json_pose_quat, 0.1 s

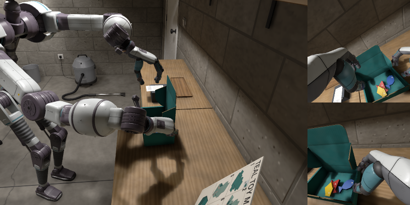R 952 -219 966, -22 58 -78, 96 29 -6, 50, tips 22 23 153, 30 93 155, 5 93 154. L 857 -68 1135, 11 5 -99, -91 -40 -12, 50, tips 22 -22 153, 30 -93 155, 6 -93 154. Base. Camera 1114 -966 1568, -22 83 -51, 97 26 1
{"right": {"position": [0.952, -0.219, 0.966], "rotation": [0.279, -0.571, -0.752, -0.175], "gripper": 0.050, "thumb": [0.022, 0.023, 0.153], "index": [0.030, 0.093, 0.155], "middle": [0.005, 0.093, 0.154]}, "left": {"position": [0.857, -0.068, 1.135], "rotation": [0.049, -0.836, 0.546, -0.033], "gripper": 0.050, "thumb": [0.022, -0.022, 0.153], "index": [0.030, -0.093, 0.155], "middle": [0.006, -0.093, 0.154]}, "base": [0.000, 0.000, 0.000]}

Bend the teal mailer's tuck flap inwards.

{"right": {"thumb": [0.022, 0.024, 0.153], "index": [0.030, 0.093, 0.154], "middle": [0.005, 0.092, 0.154]}, "left": {"position": [0.895, -0.065, 1.169], "rotation": [0.028, -0.836, 0.547, -0.018], "middle": [0.006, -0.093, 0.155]}}
